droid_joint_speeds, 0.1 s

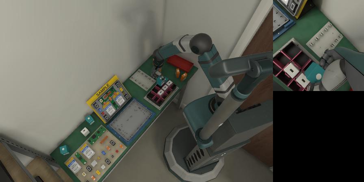R joints -28 37 107 38 -3, 431 213 922, -54 -32 -78, 67 40 -63, 36, tips 12 17 124, 23 66 96, 5 70 102. Torso joints 689. Base. Camera -253 566 2134, 47 -12 -87, -32 -95 -5

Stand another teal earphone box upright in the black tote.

[0.01, 0.14, -0.02, -0.12, 0.10, 0.78, 0.000, 0.000, 0.000, 0.000, 0.000, 0.000, 0.000, 0.000, 0.000, -0.001, 0.000, 0.000, 0.00]
